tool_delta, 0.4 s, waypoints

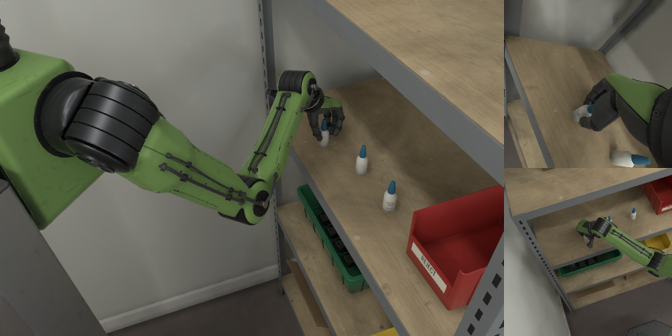R 128 716 904, 8 99 -7, 65 0 76, 23, tips 15 28 124, 21 66 125, 4 65 125, -12 60 122. Camera 1792, -6 67 74, 100 9 0

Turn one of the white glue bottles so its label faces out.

R502500504488469454496t501503499i500497499m500500499r500501500
